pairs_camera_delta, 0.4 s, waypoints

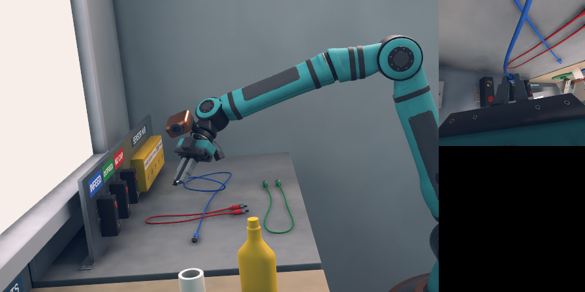R -109 92 1578, -40 83 -40, 77 6 -64, 13. Camera 507, -10 -97 -22

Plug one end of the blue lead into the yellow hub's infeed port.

position x=-3 y=-40 z=+175 rotation rx=+3.1 ry=+21.4 rz=+3.9 grip=-13
